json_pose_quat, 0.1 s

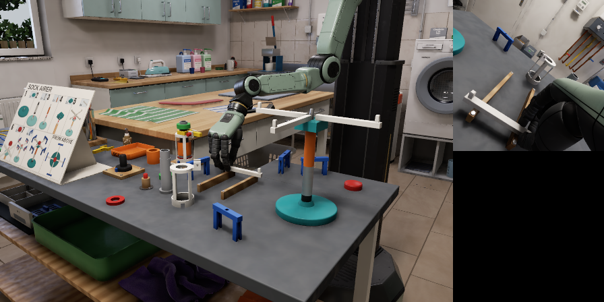R 656 -65 43, 6 1 -100, 99 14 6, 6, tips 19 43 148, 32 68 150, 8 69 149, -13 49 71. Base. Camera 1409 693 402, -67 -68 -28, -71 70 0
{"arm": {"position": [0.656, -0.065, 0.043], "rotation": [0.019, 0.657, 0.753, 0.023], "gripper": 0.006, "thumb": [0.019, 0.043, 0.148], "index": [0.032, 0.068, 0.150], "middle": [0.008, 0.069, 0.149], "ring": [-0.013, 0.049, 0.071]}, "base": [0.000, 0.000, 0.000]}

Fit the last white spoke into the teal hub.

{"arm": {"position": [0.656, -0.065, 0.062], "rotation": [0.020, 0.654, 0.756, 0.023], "gripper": 0.000, "thumb": [0.022, 0.068, 0.139], "index": [0.029, 0.055, 0.145], "middle": [0.008, 0.057, 0.144], "ring": [-0.013, 0.050, 0.069]}}
